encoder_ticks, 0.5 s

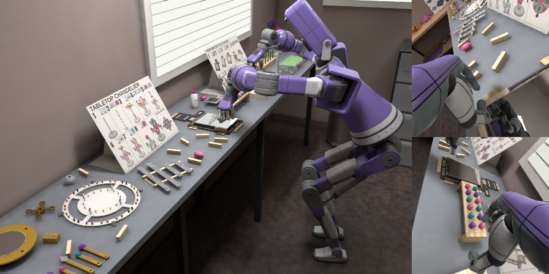R joints 113 74 -52 120 98 -76 1, 471 -230 153, 0 0 -100, 70 71 0, 39, tips 15 10 116, 15 84 117, 6 43 74, -10 40 66. L joints 142 34 -108 99 76 -106 135, 565 200 57, -1 -1 -100, -27 -96 1, 11, tips 18 -29 106, 18 -65 107, 6 -44 74, -10 -40 66. Torso joints 254. Base. Camera 256 1870 827, 21 -87 -45, -98 -22 -3
3330,2890,1455,3415,3165,1186,2064,39,15,10,116,15,84,117,6,43,74,-10,40,66,3660,2430,820,3170,2911,845,3589,11,18,-29,106,18,-65,107,6,-44,74,-10,-40,66,254,0,0,2048

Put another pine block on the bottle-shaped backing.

3327,2891,1453,3415,3164,1189,2063,39,15,10,116,16,83,116,6,44,74,-10,40,66,3720,2585,786,3151,2885,917,3423,11,17,-28,106,18,-65,107,6,-44,73,-10,-40,66,255,0,0,2048
